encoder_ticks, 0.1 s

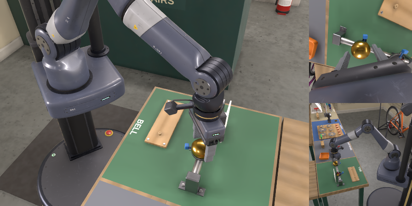R joints -23 48 65 0 65 -54, 583 224 940, 0 1 -100, -97 23 0, 70. Torso joints 513. Base. Camera 951 -97 1537, -65 33 -68, 47 88 -3
1784,2600,2788,2052,2791,1438,70,513,0,0,2048

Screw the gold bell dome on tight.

1784,2599,2788,2051,2789,1126,70,513,0,0,2048
